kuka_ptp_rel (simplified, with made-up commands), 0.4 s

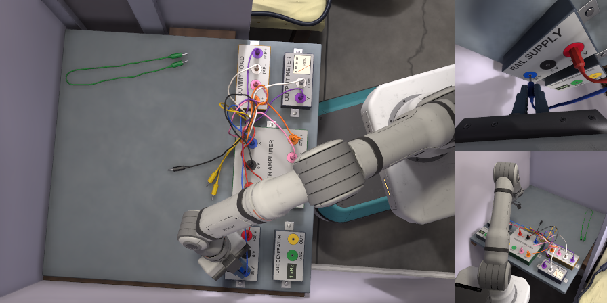R joints -8 48 94 -137 -63 41, 568 209 77, -31 57 -76, -88 -47 0, 11. Torso joints 507. Base. Camera 551 51 1427, -2 -9 -100, -96 27 -1

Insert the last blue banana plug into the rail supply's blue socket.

PTP_REL {A1 0.03, A2 0.51, A3 -0.18, A4 0.10, A5 0.21, A6 -0.26}
GRIP(0.0)
